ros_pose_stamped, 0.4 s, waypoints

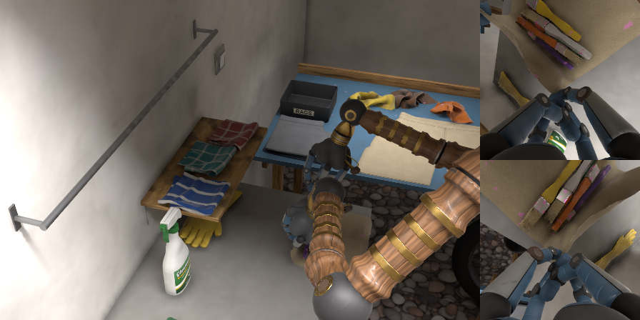R 541 -285 998, 30 24 -92, 95 3 32, 0, tips 0 -6 176, -25 0 113, 0 11 178, 15 0 152. L 535 -26 1015, 31 -31 -90, -94 3 -34, 0, tips 0 5 175, -25 0 113, -1 -12 179, 15 0 152. Base. Camera 279 1205 2206, 27 -76 -59, -95 -32 -1
right_pose: {position: {x: 0.5413, y: -0.2854, z: 0.9975}, orientation: {x: 0.670, y: 0.716, z: 0.196, w: 0.026}}
right_gripper: {position: 0.0000}
right_thumb: {thumb_x: 0.0000, thumb_y: -0.0058, thumb_z: 0.1756}
right_index: {index_x: -0.0250, index_y: 0.0000, index_z: 0.1131}
right_middle: {middle_x: -0.0004, middle_y: 0.0112, middle_z: 0.1785}
right_ring: {ring_x: 0.0150, ring_y: 0.0001, ring_z: 0.1515}
left_pose: {position: {x: 0.5346, y: -0.0256, z: 1.0154}, orientation: {x: -0.658, y: 0.719, z: -0.223, w: 0.011}}
left_gripper: {position: 0.0000}
left_thumb: {thumb_x: 0.0000, thumb_y: 0.0047, thumb_z: 0.1749}
left_index: {index_x: -0.0253, index_y: 0.0000, index_z: 0.1131}
left_middle: {middle_x: -0.0006, middle_y: -0.0118, middle_z: 0.1786}
left_ring: {ring_x: 0.0148, ring_y: -0.0001, ring_z: 0.1517}
base: {forward: 0.0000, left: 0.0000, turn_left: 0.000}

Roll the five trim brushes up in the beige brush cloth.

right_pose: {position: {x: 0.5242, y: -0.2862, z: 1.0029}, orientation: {x: 0.670, y: 0.711, z: 0.211, w: 0.040}}
right_thumb: {thumb_x: 0.0000, thumb_y: -0.0029, thumb_z: 0.1744}
right_index: {index_x: -0.0259, index_y: 0.0000, index_z: 0.1140}
right_middle: {middle_x: -0.0003, middle_y: 0.0038, middle_z: 0.1741}
right_ring: {ring_x: 0.0172, ring_y: 0.0001, ring_z: 0.1496}
left_pose: {position: {x: 0.5165, y: -0.0252, z: 1.0218}, orientation: {x: -0.658, y: 0.716, z: -0.232, w: 0.020}}
left_thumb: {thumb_x: 0.0000, thumb_y: 0.0030, thumb_z: 0.1733}
left_index: {index_x: -0.0263, index_y: 0.0000, index_z: 0.1134}
left_middle: {middle_x: 0.0004, middle_y: -0.0033, middle_z: 0.1737}
left_ring: {ring_x: 0.0175, ring_y: -0.0001, ring_z: 0.1498}
